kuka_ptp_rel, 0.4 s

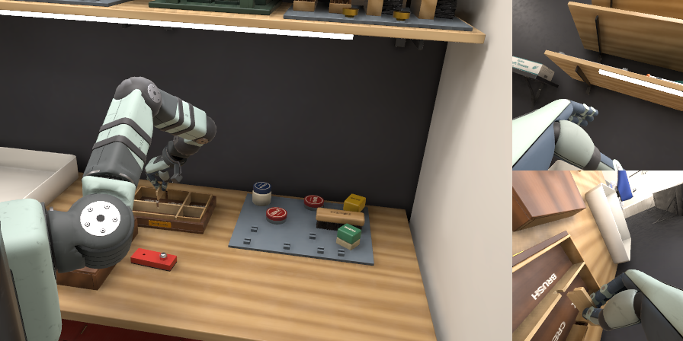R joints 126 20 -46 81 -65 -8 -60, 546 -427 869, 25 -18 -95, 64 76 3, 1, tips 12 31 105, 19 43 106, 5 46 105, -9 36 47. L joints 143 63 41 111 -17 -3 -4, 541 140 1187, 17 -97 -14, -91 -10 -41, 81, tips 13 10 103, 18 -89 104, 3 -89 105, -11 -90 102. Torso joints 628. Base. Camera -624 -150 1496, 81 -40 -43, -42 -91 4

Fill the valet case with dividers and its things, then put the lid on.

R: PTP_REL {A1 -0.45, A2 0.43, A3 0.39, A4 0.03, A5 0.19, A6 0.58, A7 0.07}
R: GRIP(0.0)
